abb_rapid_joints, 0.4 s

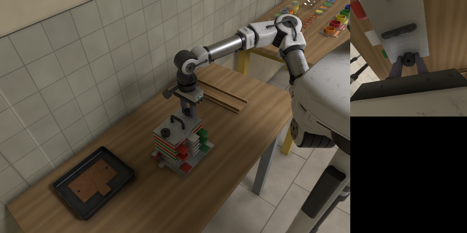R joints 41 110 -86 118 -71 84 157, 633 144 159, 0 0 -100, 99 16 0, 32. Torso joints 665. Base. Camera 52 582 856, 60 -39 -70, -60 -80 -7
MoveAbsJ [41.4,109.8,-86.3,118.4,-70.8,83.9,157.5], vmax, fine, tool0;
g_MoveTo 32.4;
Set_torso [664.7];
Set_base [0.0,0.0,0.0];

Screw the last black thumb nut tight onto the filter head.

MoveAbsJ [41.5,110.7,-86.7,118.3,-70.1,83.1,163.7], vmax, fine, tool0;
g_MoveTo 22.4;
